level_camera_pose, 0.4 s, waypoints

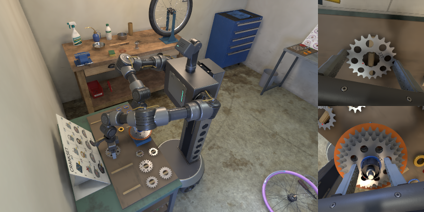R -85 944 795, 0 100 0, -100 0 0, 53. L -252 1025 676, 0 100 0, -35 0 94, 95. Base. Camera 1905, 3 68 73, 100 -4 0
R479736449500600500400500500053 L437756419500600500465500594095 B500500500

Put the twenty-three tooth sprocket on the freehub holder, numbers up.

R477731450500600500400500500053 L438751420500600500462500593082
